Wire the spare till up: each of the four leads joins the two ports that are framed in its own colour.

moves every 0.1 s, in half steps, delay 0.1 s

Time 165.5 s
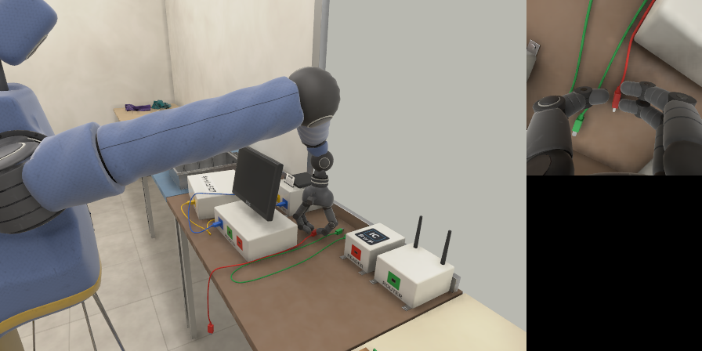C522 R545659514493599489416500554016t500481658i515518660m485518660e523526427

R506500494t500500501i500499500m500499500
R504504494502500498500t500501502i500499501m500498501
R500504496504500498500t500501500i500499500m500499500
R498504498504500498500t500501500i500499500m500499500
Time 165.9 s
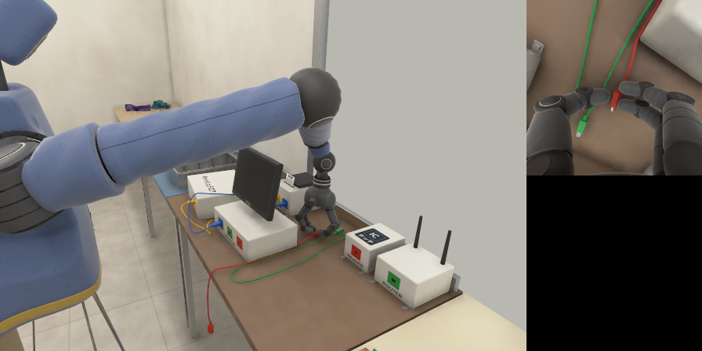C522 R547660513494599490416500554012t500482659i515517660m485516660e523526426

Rt500502499i500499499m500499499
Rt500503499i500497499m500497499
hold
Rt500499501i500500501m500500501
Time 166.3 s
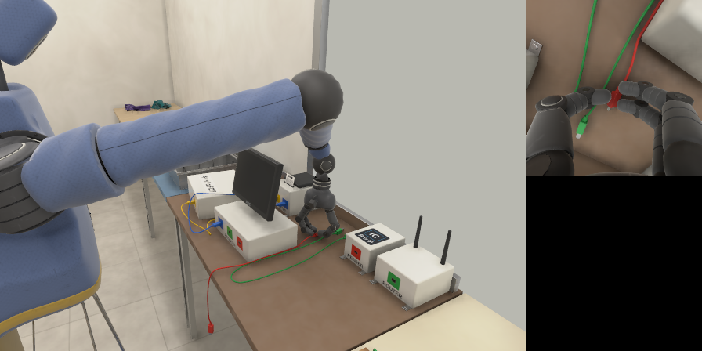C522 R547661512494599491416500554009t500484658i515515659m485515659e524527424

hold
hold
hold
hold
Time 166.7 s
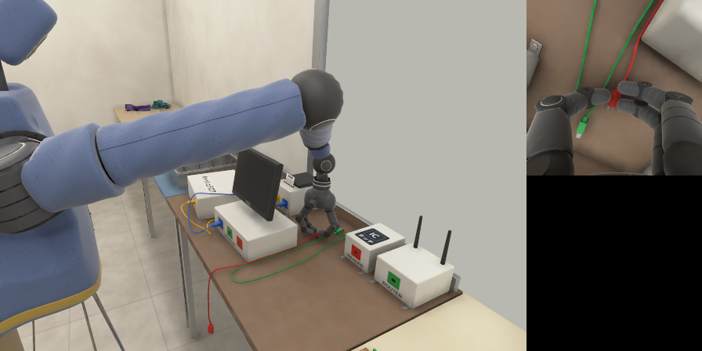C522 R547661512494599491416500554010t500483659i515515660m485515660e524527424

hold
R496494500498506500500
R496490498498510500500
R498490496498512500500
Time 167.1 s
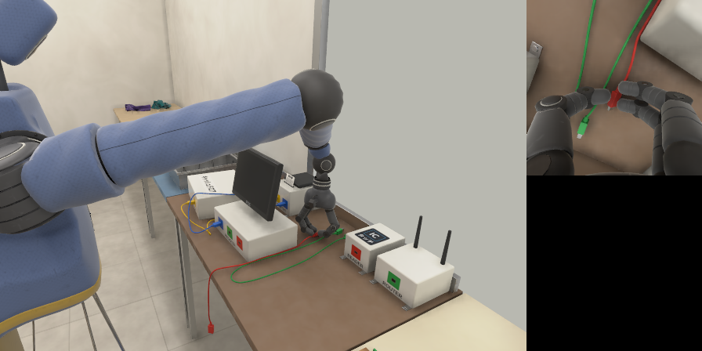C522 R547660512494599491417500556010t500483659i515515660m485516660e524527425

R498492494498512500500
R500494492500512500500
R502498492500512500500
R502500492500510500500
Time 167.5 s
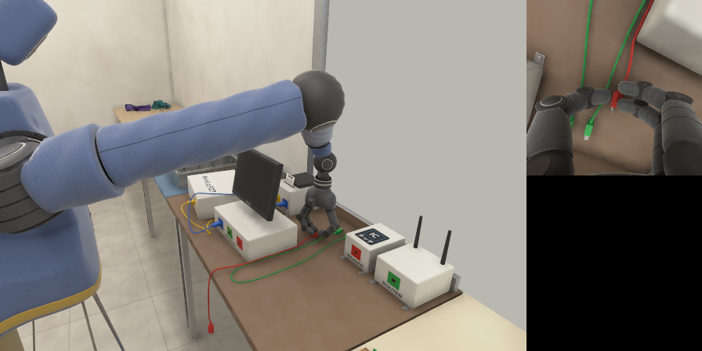C522 R547659511493599491422500563010t500483659i515515660m485516660e524527423

R502502494500510500500
R502502494502512500500
R500502494502512498500
R498500496
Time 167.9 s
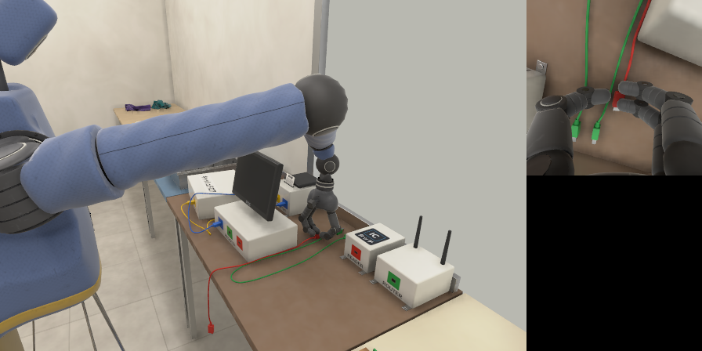C522 R548660509492599492428500569010t500483659i515515660m485516660e525529420

hold
hold
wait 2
R496502500516504503500t500501499i500499499m500499499
R496504500530508508500t500503499i500497499m500497499e523526405
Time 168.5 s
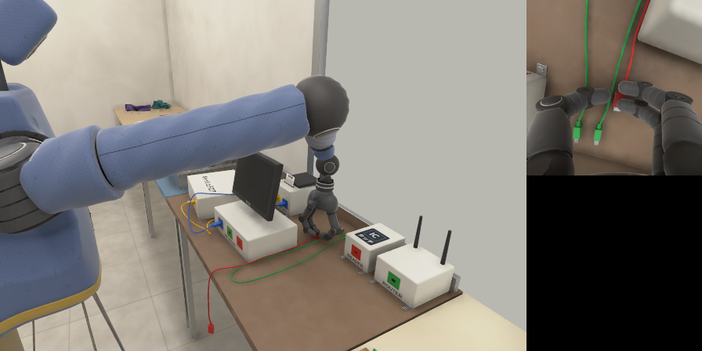C522 R548660509493599492429500570010t500483659i515515660m485515660e526529419

R498502494536508510500t500505497i500496498m500496498
R496496500532506510500t500504498
R496496502520504505500t500499501i500501501m500501501
hold
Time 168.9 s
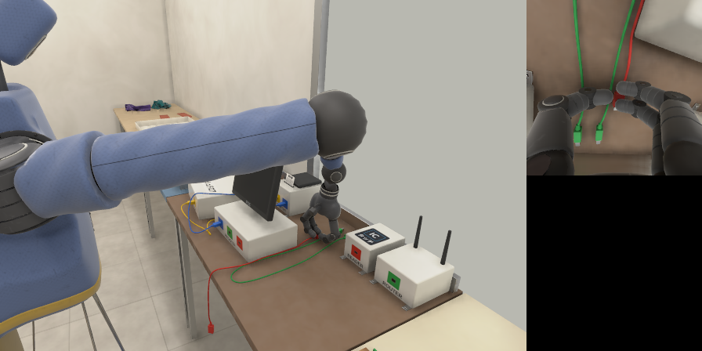C522 R548661509487598514433481572003t500487656i515512659m485512659e530535399

hold
hold
hold
hold
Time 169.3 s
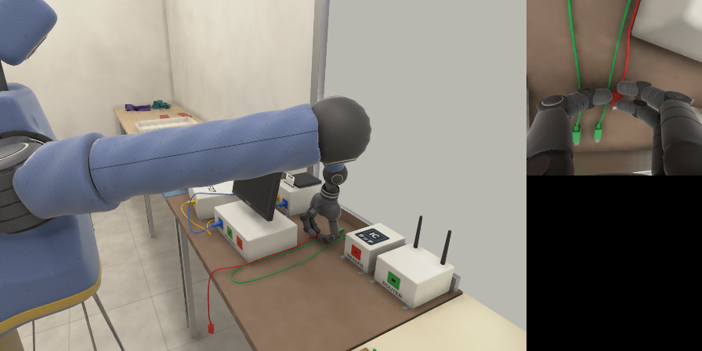C522 R548661510487598518434478572006t500485658i515514660m485514660e530536396

hold
hold
R496494502486504497500
R496494504470510492500
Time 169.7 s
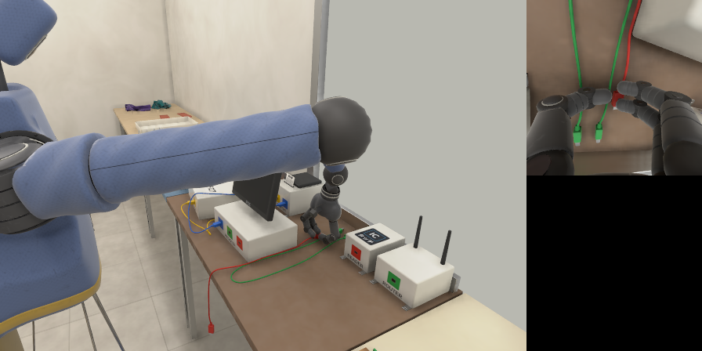C522 R548661510487597518434478572006t500485658i515514660m485514660e530536396

R495492510462516494500t500502499i500498499m500498499
R495492514466522496500t500503500i500497500m500497500
R497492514480528497500t500505500i500495500m500495500
R497496510494528494500t500504501
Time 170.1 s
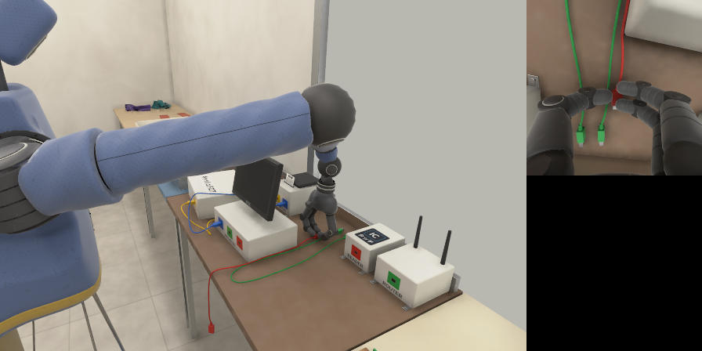C522 R547660511490600500440494580005t500486658i515513660m485513660e527532415

R498496504500518494500t500504500i500496500m500495500
R496496502t500500499i500499500m500499500
R496496502500502500500t500502498i500497499m500498499
Rt500504498i500496498m500497498
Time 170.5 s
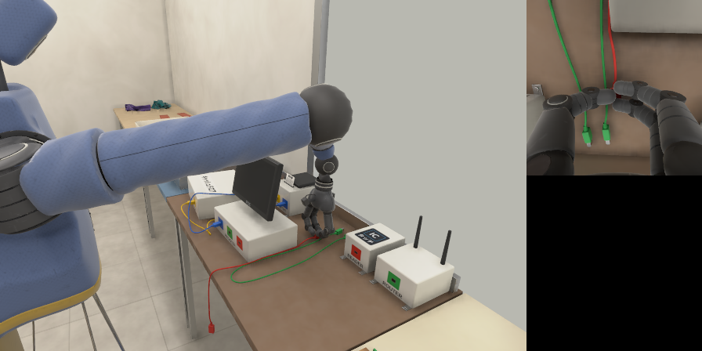C522 R547660512493600496454500589000t500491658i515508660m485508660e527533417

hold
R498498500
Rt500499501i500500501m500500501
hold
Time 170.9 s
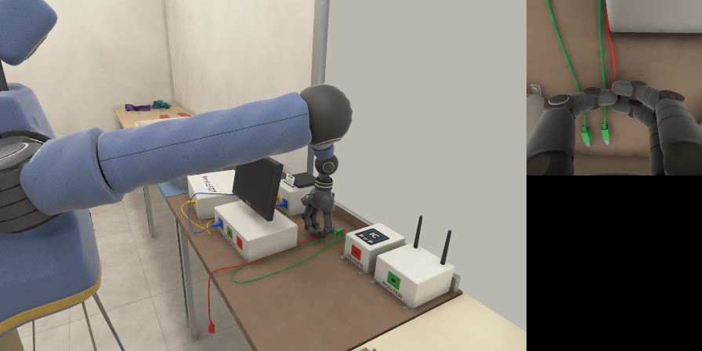C522 R547660512492600496454500589000t500493657i515506659m485506659e527533417

hold
Rt500501500i500499499m500499499
Rt500503499i500497499m500497499
Rt500504498i500497498m500497498
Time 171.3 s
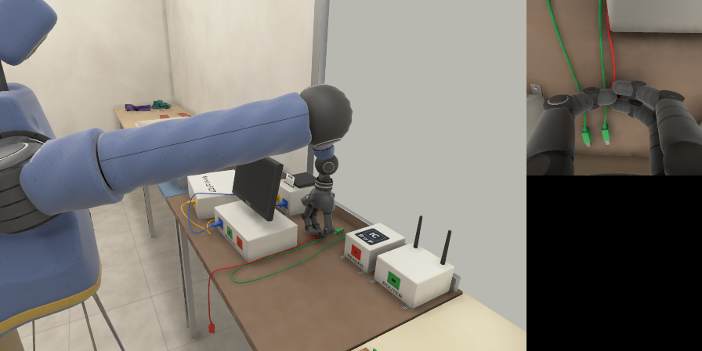C522 R547660512492600496454500589000t500492658i515506660m485507660e527533417

Rt500502499i500498499m500498499
R496498500502494492500t500500499i500499499m500499499
R494502500509482482500t500497500i500502500m500502500e503490472
R490500499513474477500t500493501i500507500m500507501
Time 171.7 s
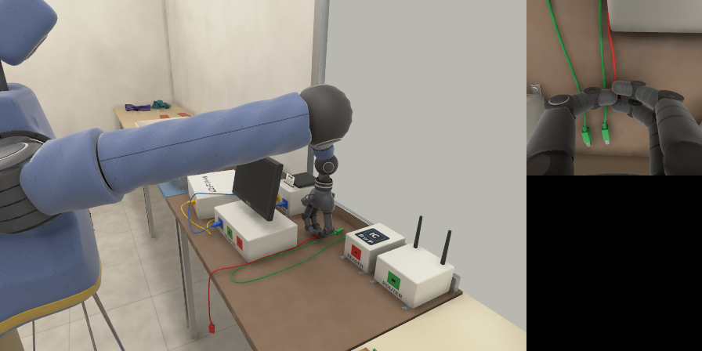C522 R547660512493600496454500589000t500493657i515506660m485506659e527533416

R490498499515472479500t500493502i500508501m500508501
R492498502503474488500t500495501
R496500502484478495500
R498500508470484498500i500501500m500501500e475486603
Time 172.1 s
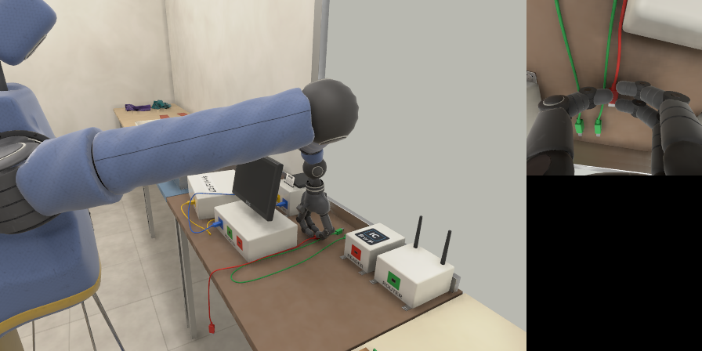C522 R546661512508600504437502577005t500486659i515513660m485513660e528530410

R498500508464492500500t500499500e465490624
R496498506466498498500
R496494504470500496500
R496494500478496497500t500496501i500502500m500502500
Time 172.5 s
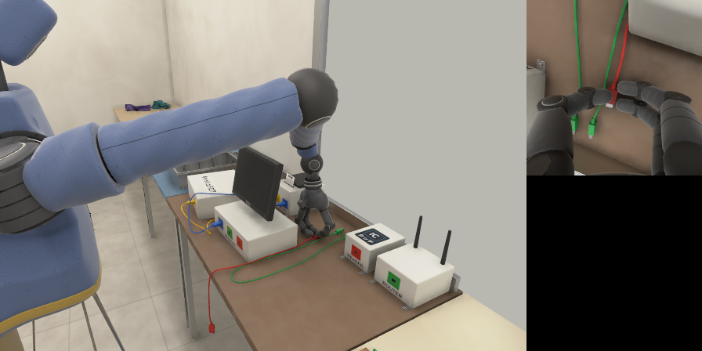C522 R546661513509598483431518570006t500485658i515514660m485514660e522527432

R498496498488492497500t500497501
R500500494502488500500t500497500i500504500m500503500
R502502492516488505500t500498500
R502504492524490507500m500502500
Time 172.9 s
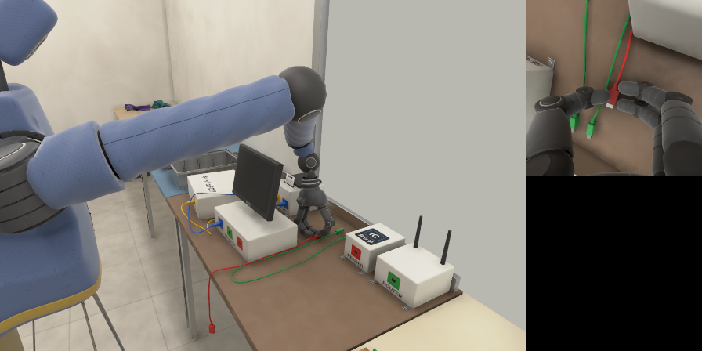C522 R547661512511596475427525564012t500482659i515516660m485516660e519526439

R500506496528494509500
R498508498527498513500
R498510500523500513500t500498502
R498512500515500511500t500498503
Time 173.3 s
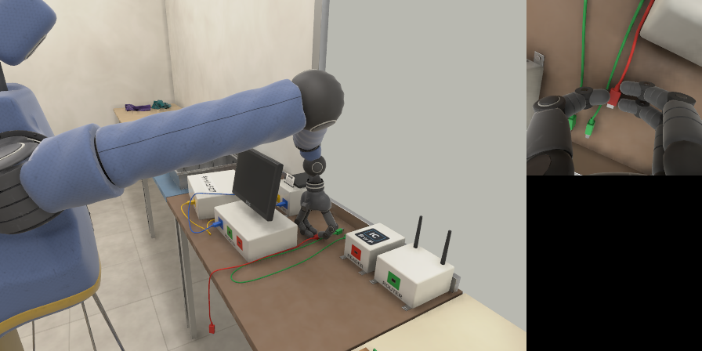C522 R547662512505600493423508563014t500482656i515518660m485518660e525528421

hold
Rt500501504i500496500m500496500
hold
Rt500500504
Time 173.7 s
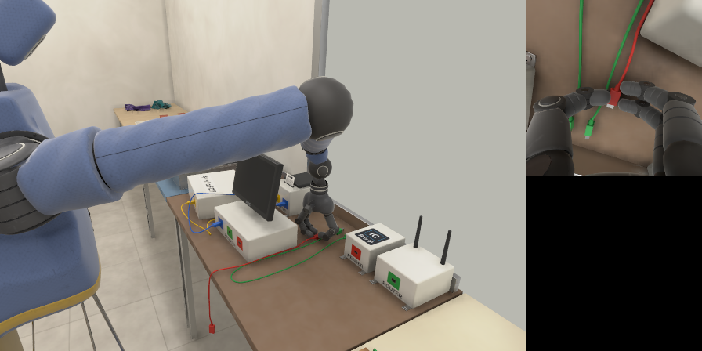C522 R547662512501600500423501564011t500484655i515517660m485517660e527529415

Rt500496503i500498499m500498499
Rt500498502i500496498m500496498
Rt500499502
Ri500496498
Rt500500502m500496498
